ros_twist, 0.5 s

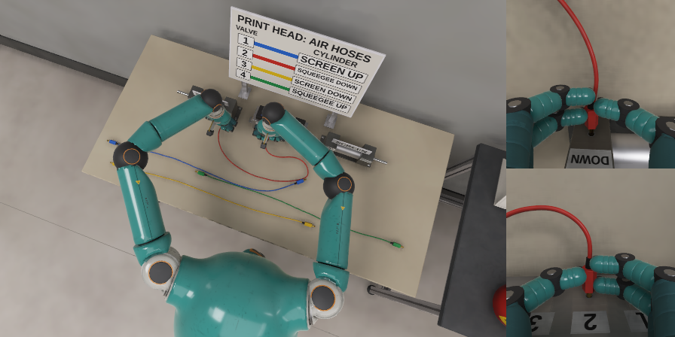R 595 5 38, 1 4 -100, 11 99 4, 4, tips 0 -13 130, 12 8 131, -12 9 131. L 614 181 38, 5 -6 -100, 23 97 -5, 2, tips 0 12 131, 12 -4 130, -12 -10 132. Base. Camera 171 -22 1238, 24 5 -97, 18 -98 -1

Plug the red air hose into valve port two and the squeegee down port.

right_twist: {linear: {x: 0.000, y: 0.000, z: 0.000}, angular: {x: 0.00, y: 0.00, z: 0.00}}
right_gripper: {position: 0.000}
right_thumb: {thumb_x: 0.000, thumb_y: 0.000, thumb_z: 0.000}
right_index: {index_x: 0.000, index_y: 0.000, index_z: 0.000}
right_middle: {middle_x: 0.000, middle_y: 0.000, middle_z: 0.000}
left_twist: {linear: {x: -0.010, y: 0.002, z: -0.001}, angular: {x: 0.00, y: -0.04, z: 0.00}}
left_gripper: {position: 0.000}
left_thumb: {thumb_x: 0.000, thumb_y: 0.000, thumb_z: 0.000}
left_index: {index_x: 0.000, index_y: 0.000, index_z: 0.000}
left_middle: {middle_x: 0.000, middle_y: 0.000, middle_z: 0.000}
cmd_vel: {linear: {x: 0.000, y: 0.000}, angular: {z: 0.000}}
